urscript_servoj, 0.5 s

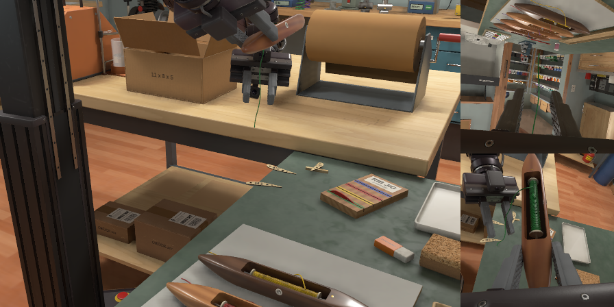R joints 52 79 -76 120 -26 15 -153, 444 -140 1131, 29 78 -56, 91 -5 41, 34. L joints -3 24 -26 97 -46 3 13, 415 -38 1015, 28 -92 -28, 95 31 -6, 31. Torso joints 927. Camera 669 -804 1245, -34 86 -39, 93 37 1
servoj([0.9094, 1.3800, -1.3212, 2.0942, -0.4597, 0.2592, -2.6647]) # right
rq_move(176) # right
servoj([-0.0439, 0.4231, -0.4487, 1.6884, -0.8104, 0.0520, 0.2347]) # left
rq_move(184) # left
set_torso([0.927])

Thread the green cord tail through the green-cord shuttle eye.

servoj([0.9079, 1.3815, -1.3215, 2.0944, -0.4562, 0.2619, -2.6649]) # right
rq_move(199) # right
servoj([-0.0231, 0.3929, -0.4694, 1.6693, -0.7990, 0.0273, 0.2376]) # left
rq_move(255) # left
